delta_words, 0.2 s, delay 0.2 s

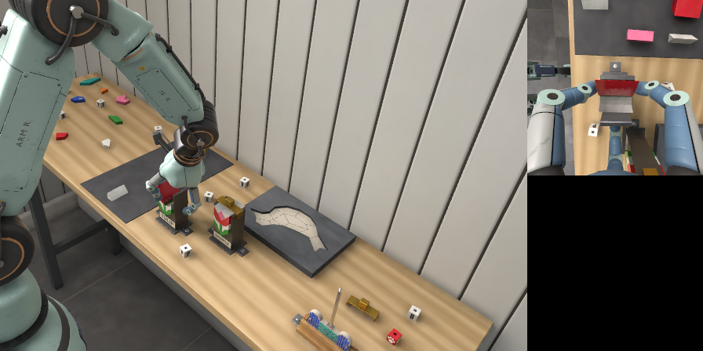R -148 732 858, -25 93 25, 92 15 35, 61, tips 0 -34 146, 30 20 147, -39 23 147. Base. Camera 820, 5 61 79, 100 -8 0

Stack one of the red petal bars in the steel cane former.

R right 0 tipaway 0 close 1t500499500i499499500m500500500 B500500500
